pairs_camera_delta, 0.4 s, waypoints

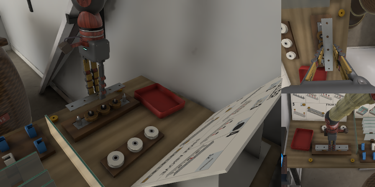R -144 -10 584, -5 83 56, -71 -42 57, 35. Camera 418, 5 -83 -56

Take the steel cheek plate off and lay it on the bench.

position x=-45 y=+5 z=+56 rotation rx=+0.1 ry=-0.1 rz=+0.1 grip=-10
